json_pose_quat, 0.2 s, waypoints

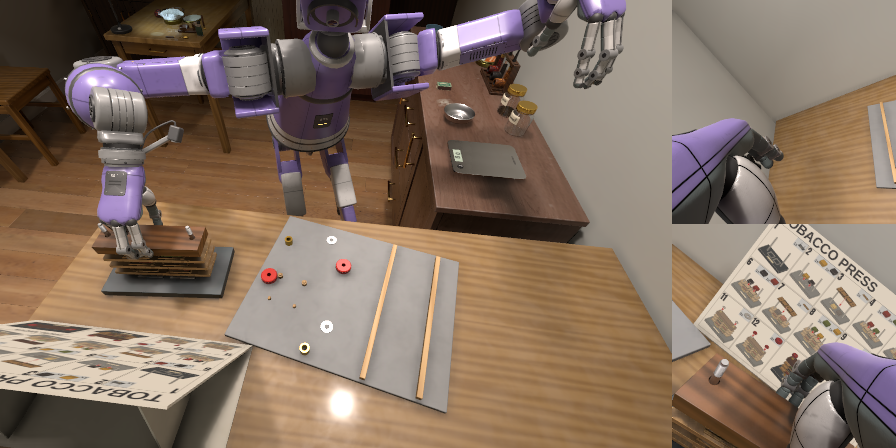R 388 -434 951, 1 -1 -100, 95 -31 2, 56, tips 15 10 124, 24 81 126, 6 81 126, -10 43 56. L 419 300 1215, 0 0 -100, -100 0 0, 96, tips 15 12 123, 21 -106 124, 4 -106 125, -13 -107 122. Base. Camera 837 -228 1438, -61 22 -76, 29 96 4
{"right": {"position": [0.388, -0.434, 0.951], "rotation": [0.008, 0.809, 0.588, 0.003], "gripper": 0.056, "thumb": [0.015, 0.010, 0.124], "index": [0.024, 0.081, 0.126], "middle": [0.006, 0.081, 0.126], "ring": [-0.010, 0.043, 0.056]}, "left": {"position": [0.419, 0.300, 1.215], "rotation": [0.000, -0.708, 0.707, 0.000], "gripper": 0.096, "thumb": [0.015, 0.012, 0.123], "index": [0.021, -0.106, 0.124], "middle": [0.004, -0.106, 0.125], "ring": [-0.013, -0.107, 0.122]}, "base": [0.000, 0.000, 0.000]}

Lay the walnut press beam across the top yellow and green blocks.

{"right": {"position": [0.389, -0.433, 0.965], "gripper": 0.064, "thumb": [0.015, 0.007, 0.124], "index": [0.024, 0.085, 0.126], "middle": [0.006, 0.086, 0.126], "ring": [-0.010, 0.042, 0.061]}}
